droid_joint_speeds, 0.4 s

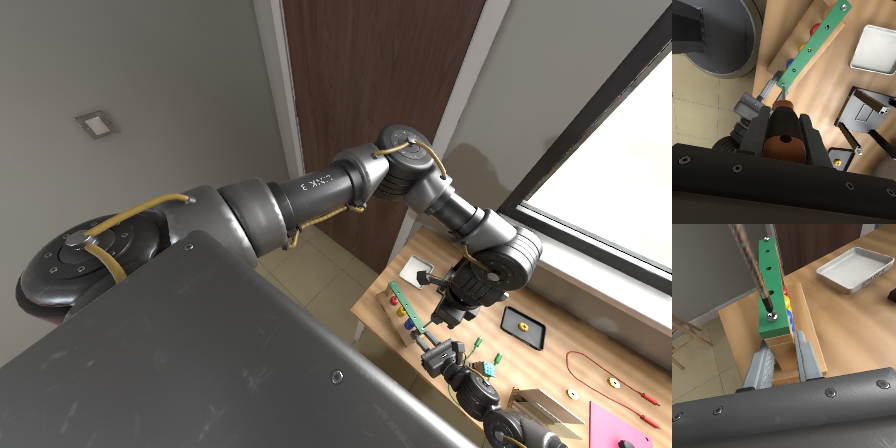R joints 39 31 -117 82 29 -1 -129, 413 -73 73, 43 77 -47, 87 -49 0, 24. L joints 86 -12 -109 88 -72 -4 96, 414 -70 270, 1 0 -100, 100 -9 1, 32. Torso joints 941. Base. Camera 111 44 871, 50 36 -79, 59 -81 0

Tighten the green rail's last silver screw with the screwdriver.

[0.00, 0.00, 0.00, 0.00, 0.00, 0.00, 0.00, 0.84, -0.02, 0.00, 0.01, 0.00, -0.02, -0.02, 1.18, 1.00, 0.000, 0.000, 0.000, 0.000]
